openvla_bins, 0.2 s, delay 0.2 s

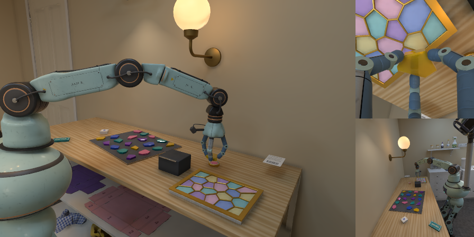R 147 158 943, -3 97 23, 37 -20 91, 41, tips 0 -27 146, 26 15 146, -25 14 146. Base. Camera 493, 2 -97 -23

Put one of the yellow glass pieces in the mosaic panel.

127 141 131 128 128 128 47 128 128 128 128 128 128 128 128 128 128 128 128
